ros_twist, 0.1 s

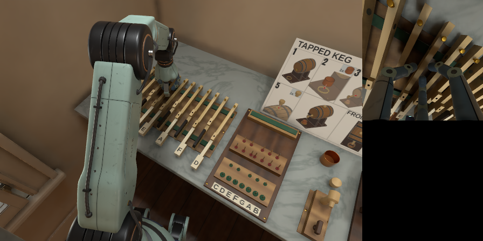R 553 12 28, -1 0 -100, -39 -92 1, 27, tips 0 -22 147, 19 11 147, -19 11 147. Base. Camera -52 -169 743, 54 12 -84, 17 -98 -2

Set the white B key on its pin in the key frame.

twist: {linear: {x: 0.005, y: -0.003, z: -0.015}, angular: {x: 0.00, y: 0.00, z: 0.00}}
gripper: {position: 0.027}
thumb: {thumb_x: 0.000, thumb_y: 0.000, thumb_z: 0.000}
index: {index_x: 0.000, index_y: 0.000, index_z: 0.000}
middle: {middle_x: 0.000, middle_y: 0.000, middle_z: 0.000}
cmd_vel: {linear: {x: 0.000, y: 0.000}, angular: {z: 0.00}}
